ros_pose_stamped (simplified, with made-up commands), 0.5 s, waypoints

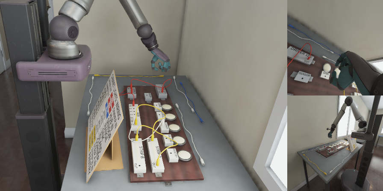R 505 202 1009, -10 -5 -99, 98 -19 -9, 8, tips 18 30 107, 18 64 108, 6 43 74, -10 40 66, -22 39 60. Base. Camera 258 -1036 1510, 12 88 -46, 99 -11 6
pose: {position: {x: 0.5054, y: 0.2019, z: 1.0092}, orientation: {x: -0.770, y: -0.635, z: 0.057, w: 0.012}}
gripper: {position: 0.0080}
thumb: {thumb_x: 0.0176, thumb_y: 0.0303, thumb_z: 0.1068}
index: {index_x: 0.0177, index_y: 0.0635, index_z: 0.1076}
middle: {middle_x: 0.0062, middle_y: 0.0432, middle_z: 0.0744}
ring: {ring_x: -0.0096, ring_y: 0.0403, ring_z: 0.0662}
little: {little_x: -0.0216, little_y: 0.0389, little_z: 0.0600}
base: {forward: 0.0000, left: 0.0000, turn_left: 0.000}

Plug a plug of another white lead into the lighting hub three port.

pose: {position: {x: 0.5052, y: 0.2015, z: 1.0091}, orientation: {x: -0.770, y: -0.635, z: 0.058, w: 0.011}}
gripper: {position: 0.0087}
thumb: {thumb_x: 0.0177, thumb_y: 0.0303, thumb_z: 0.1068}
index: {index_x: 0.0171, index_y: 0.0636, index_z: 0.1076}
middle: {middle_x: 0.0068, middle_y: 0.0434, middle_z: 0.0736}
ring: {ring_x: -0.0096, ring_y: 0.0403, ring_z: 0.0663}
little: {little_x: -0.0214, little_y: 0.0389, little_z: 0.0600}
base: {forward: -0.0060, left: -0.0525, turn_left: -0.002}
